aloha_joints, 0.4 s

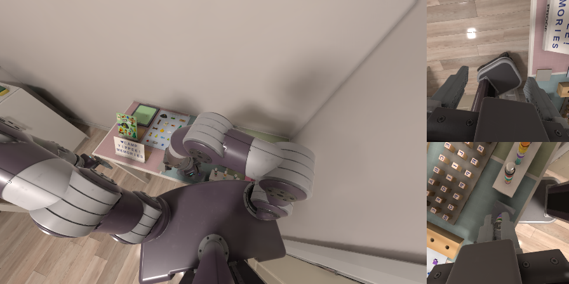R joints -57 11 62 81 -21 43 155, 261 24 150, 7 -35 -93, -98 -18 -1, 14. L joints 52 12 27 112 0 29 -4, 262 445 235, 0 1 -100, 74 -68 0, 94. Torso joints 775. Base. Camera 6 -8 853, 49 -8 -87, -15 -99 0
[0.901, 0.206, 0.466, 1.947, -0.002, 0.513, -0.071, 1.00, -1.003, 0.195, 1.078, 1.414, -0.371, 0.754, 2.707, 0.15, 0.775, 0.000, 0.000, 0.000]

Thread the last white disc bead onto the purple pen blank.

[0.900, 0.206, 0.466, 1.948, -0.002, 0.513, -0.070, 1.00, -1.002, 0.220, 1.094, 1.400, -0.381, 0.723, 2.719, 0.31, 0.775, 0.000, 0.000, 0.000]
